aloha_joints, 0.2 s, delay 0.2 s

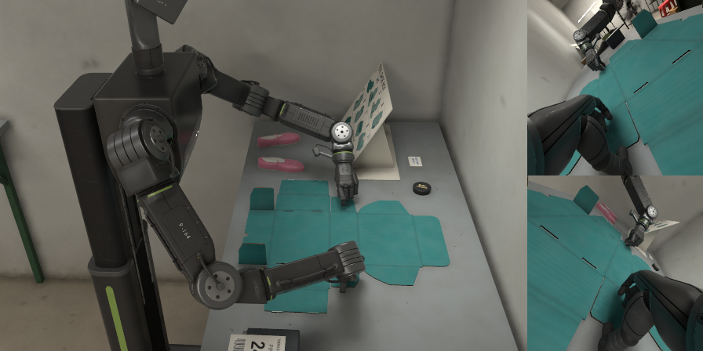R joints 27 24 -37 79 73 -66 -64, 486 -82 2, 1 12 -99, 12 99 12, 31, tips 13 9 91, 13 68 91, 5 37 62, -8 34 55, -18 33 50. L joints 33 46 -48 70 104 -63 -86, 486 254 2, 1 -12 -99, -12 99 -12, 30, tips 13 -9 91, 13 -68 91, 5 -37 62, -8 -34 55, -17 -33 50. Torso joints 833. Base. Camera 435 -1170 990, -10 84 -53, 99 10 -5
[0.575, 0.807, -0.840, 1.225, 1.807, -1.108, -1.505, 0.38, 0.013, -0.009, 0.091, 0.013, -0.068, 0.091, 0.005, -0.037, 0.062, -0.008, -0.034, 0.055, -0.017, -0.033, 0.050, 0.463, 0.427, -0.654, 1.383, 1.278, -1.146, -1.125, 0.38, 0.013, 0.009, 0.091, 0.013, 0.068, 0.091, 0.005, 0.037, 0.062, -0.008, 0.034, 0.055, -0.018, 0.033, 0.050, 0.833, 0.000, 0.000, 0.000]

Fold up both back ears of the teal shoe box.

[0.597, 0.790, -0.847, 1.234, 1.791, -1.111, -1.470, 0.36, 0.013, -0.011, 0.090, 0.013, -0.068, 0.091, 0.005, -0.036, 0.062, -0.008, -0.034, 0.056, -0.017, -0.033, 0.050, 0.482, 0.428, -0.646, 1.372, 1.293, -1.162, -1.131, 0.35, 0.013, 0.011, 0.090, 0.013, 0.067, 0.091, 0.005, 0.037, 0.062, -0.008, 0.034, 0.055, -0.018, 0.033, 0.050, 0.833, 0.000, 0.000, 0.000]
